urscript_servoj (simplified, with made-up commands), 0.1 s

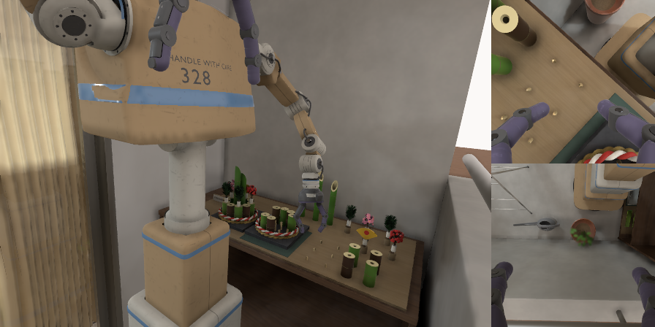R joints 141 34 -109 114 -84 42 75, 324 -249 596, 0 0 -100, 0 100 0, 126, tips 0 -74 146, 0 74 147. L joints 6 66 -58 100 -28 -23 138, 227 388 122, 19 -16 -97, -71 -71 -2, 52, tips 0 35 146, 0 -34 146. Torso joints 735. Base. Camera 533 -480 560, -56 80 -23, 81 59 5
right: servoj([2.4546, 0.5858, -1.9109, 1.9838, -1.4584, 0.7304, 1.3124])
right: rq_move(0)
right: set_thumb([0.000, -0.074, 0.146])
right: set_index([0.000, 0.074, 0.147])
left: servoj([0.1063, 1.1533, -1.0163, 1.7384, -0.4945, -0.4038, 2.4155])
left: rq_move(150)
left: set_thumb([0.000, 0.035, 0.146])
left: set_index([0.000, -0.034, 0.146])
set_torso([0.735])
set_base([0.000, 0.000, 0.0000])

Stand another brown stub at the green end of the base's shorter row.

left: servoj([0.2938, 1.0100, -0.9914, 1.5529, -0.7184, -0.3876, 2.3786])
left: rq_move(149)
set_base([0.000, 0.000, -0.0001])
